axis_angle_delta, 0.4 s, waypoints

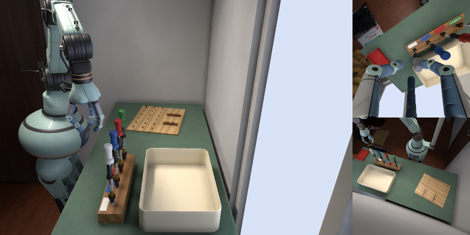R 269 -480 375, 4 -1 -100, 86 51 3, 40, tips 0 -27 146, 24 14 146, -24 14 146. Base. Camera 525 -1290 776, 3 91 -41, 100 -2 3

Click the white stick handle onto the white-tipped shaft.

position: -1.8 0.0 1.0; rotation: 0.51 0.86 -0.01 0.3; gripper: 4.0; thumb: 0.0 0.0 0.0; index: 0.1 0.1 0.0; middle: -0.1 0.1 0.0
base: 0.0 0.0 0.0
